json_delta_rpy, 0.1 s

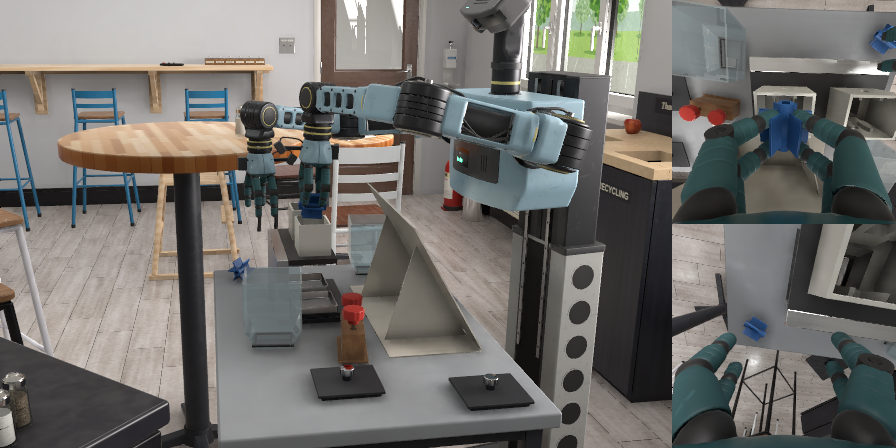R 518 -317 208, 0 0 -100, 0 100 0, 99, tips 19 -58 131, 19 58 131, -19 57 131, -19 -57 131. L 451 -109 265, 7 -1 -100, -15 -99 0, 12, tips 19 16 128, 19 -12 128, -19 -14 128, -19 14 128. Base. Camera 925 1404 633, -32 -91 -26, -94 33 1

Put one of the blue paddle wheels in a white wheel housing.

{"left": {"position": {"x": -0.2, "y": 0.5, "z": -4.1}, "rotation": {"roll": -0.3, "pitch": -1.8, "yaw": 0.1}, "grip": 0.00}}
